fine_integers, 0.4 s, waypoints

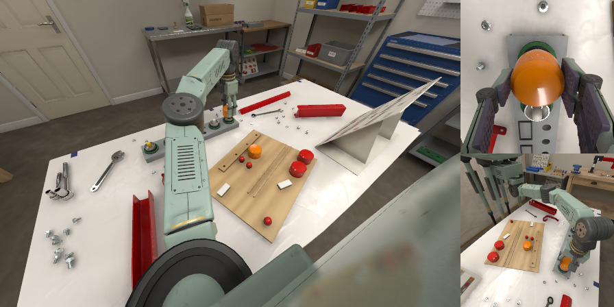R 812 -350 92, -1 0 -100, -100 -6 1, 55. Base. Head -29 48. Camera 225 -38 505, 59 -32 -74, -48 -88 0
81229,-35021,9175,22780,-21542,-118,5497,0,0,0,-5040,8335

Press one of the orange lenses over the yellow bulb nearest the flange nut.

81269,-35157,7875,22813,-21638,-77,4601,4,1,0,-5024,8332
